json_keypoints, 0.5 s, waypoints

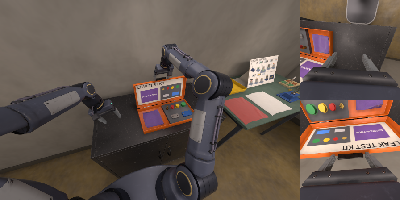R 638 -283 249, 34 0 -94, -1 100 0, 96. L 432 92 172, 0 -26 -96, -2 96 -26, 80. Base. Camera 52 -24 651, 68 -20 -70, -28 -96 0
{"right": {"points": [598.3, -283.2, 362.2, 638.8, -340.7, 249.1, 638.1, -225.1, 249.2]}, "left": {"points": [431.8, 123.4, 288.3, 430.8, 140.1, 159.4, 432.6, 43.7, 185.6]}, "base": [0.0, 0.0, 0.000]}

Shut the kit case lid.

{"right": {"points": [597.7, -283.3, 363.0, 638.4, -332.1, 250.0, 637.9, -233.9, 250.1]}, "base": [0.0, 0.2, 0.000]}
